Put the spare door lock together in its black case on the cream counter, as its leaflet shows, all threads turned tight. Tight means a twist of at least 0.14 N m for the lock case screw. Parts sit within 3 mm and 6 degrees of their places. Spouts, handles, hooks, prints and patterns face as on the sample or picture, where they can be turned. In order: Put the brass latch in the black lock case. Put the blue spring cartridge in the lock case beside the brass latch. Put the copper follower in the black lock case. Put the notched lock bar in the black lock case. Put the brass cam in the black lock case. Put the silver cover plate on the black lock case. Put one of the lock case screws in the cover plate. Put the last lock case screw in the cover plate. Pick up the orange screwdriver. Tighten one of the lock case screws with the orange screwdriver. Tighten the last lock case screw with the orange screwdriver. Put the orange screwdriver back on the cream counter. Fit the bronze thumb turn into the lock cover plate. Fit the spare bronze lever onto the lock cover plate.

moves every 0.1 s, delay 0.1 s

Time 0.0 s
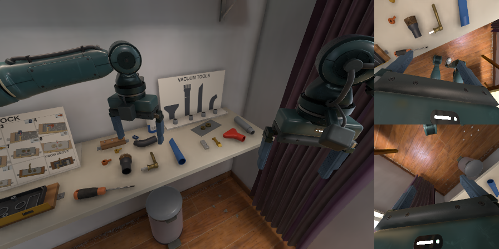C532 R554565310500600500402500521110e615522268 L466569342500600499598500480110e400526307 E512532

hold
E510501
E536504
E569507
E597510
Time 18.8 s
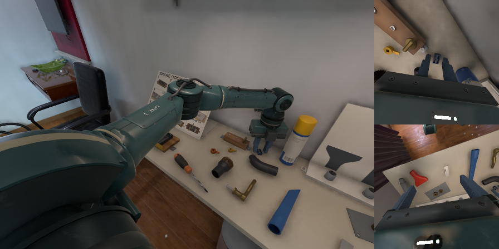C535 R589563267500600500429500571110e618520199 L569610361500600499600500490029e497545343 E545535

hold
L500499500500500500471
hold
hold
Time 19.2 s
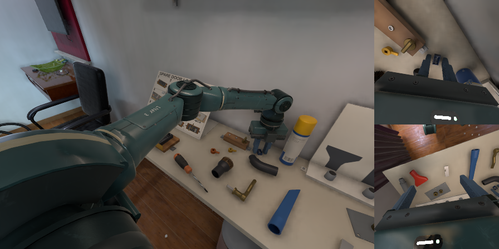C535 R589563267500600500429500571110e618520199 L569611361500600499600500490023e497546343 E545535

hold
hold
hold
L499491501
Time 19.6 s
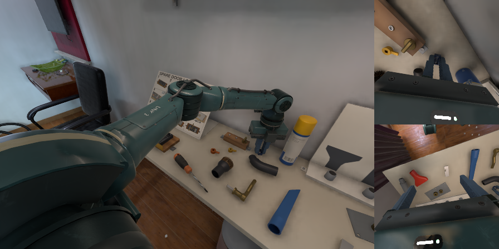C535 R589563267500600500429500571110e618520199 L569611361500600499600500490014e497546343 E545535

L499482501
L497474501500502500500e496484503
L493474502500504500500
L485473505500504500500
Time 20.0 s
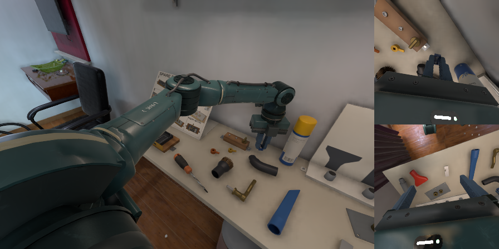C535 R589564267500600500429500571110e618521199 L568603362500600499599500488014e496543343 E545535

L477475507500505501500
L467475511500506501500
L459478513500507500500
L453483515500507500500
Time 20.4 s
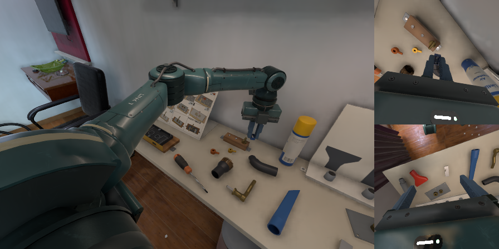C535 R589564267500600500429500571110e618521199 L557593365500600500598500481014e486537347 E545535

L451487516500507500500e454492508
L453491515499506500500
L456493514499506501500
L460496513500506501500
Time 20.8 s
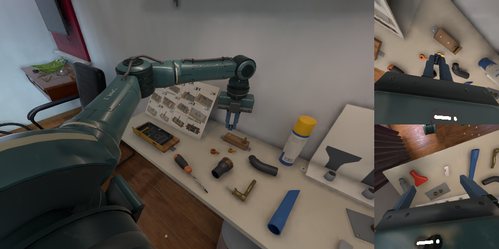C535 R589564267500600500429500571110e618521199 L538588372501600499596499471014e467534351 E545535

L462497513500505500500
L463498512500505500500
L464499512500505500500
L464499512500505501500
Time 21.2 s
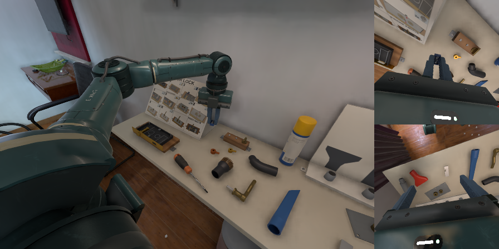C535 R589564267500600500429500571110e618521199 L522587377501600499593499464014e453535350 E545535

L463500512500505501500
L459500513500506500500
L455501514500506500500e467500490
L450502516500507500500
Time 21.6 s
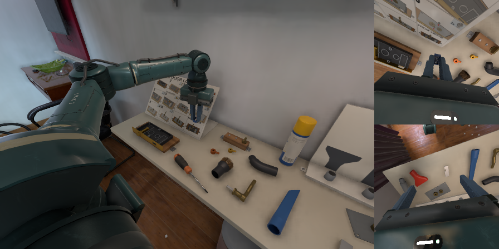C535 R589564267500600500429500571110e618521199 L505586382501600500590499456014e440537348 E545535

L448502517500507500500
L446504518500507501500
L446506518500508501500
L447509517500508501500
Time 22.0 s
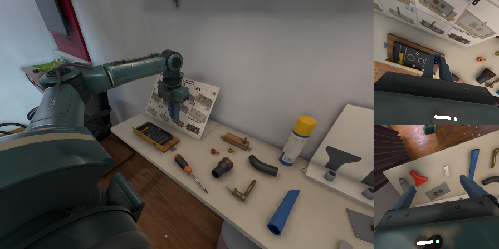C535 R589564267500600500429500571110e618521199 L484588390500600500585499447014e427538343 E545535

L447512517500507500500
L452518515500507500500
L459524513500507500500
L475526508500505501500
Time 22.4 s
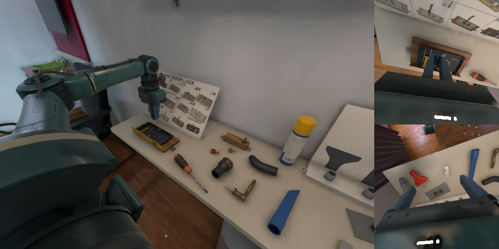C535 R589564267500600500429500571110e618521199 L463594396501600499579499438014e417541337 E545535

L489523504501503501500
L498513501
hold
hold
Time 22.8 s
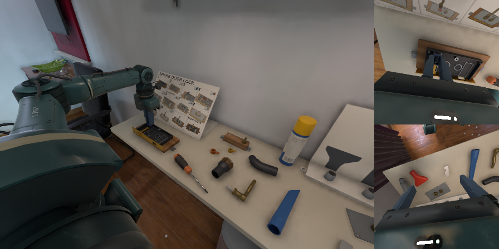C535 R589564267500600500429500571110e618521199 L458602398500600500576500435014e415542336 E545535

L501506499499500499500
L501512499499500498500
L501514499
L500510500
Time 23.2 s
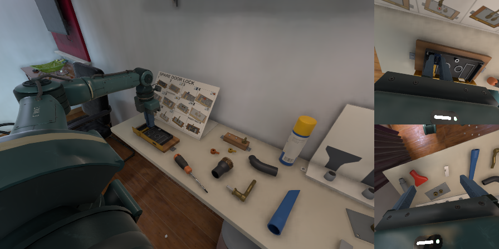C535 R589564267500600500429500571110e618521199 L458605398502600499576498435014e416542336 E545535

L500509499
L500510499
L499514499
L499518499
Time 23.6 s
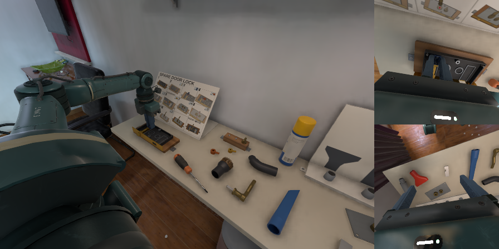C535 R589564267500600500429500571110e618521200 L458606398502600500576498436014e416543336 E545535

L499521498
L498523498
L498522498
hold
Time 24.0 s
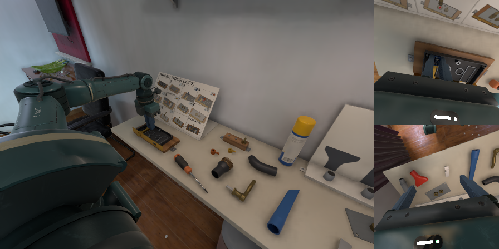C535 R589564267500600501429499571110e618521200 L458607399503600501576498436014e415543337 E545535

hold
L498522498
L498523498
L498524498
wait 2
L499518498
L499512498
L500507499
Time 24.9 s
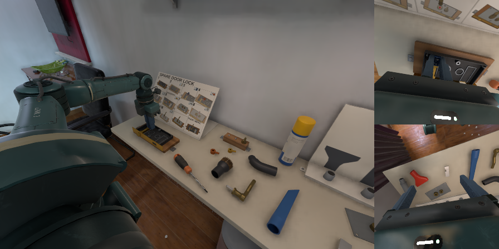C535 R589564267500600500429499571110e618521200 L458607398503600501577498436014e415543336 E545535

L500502499
L500501499
hold
hold
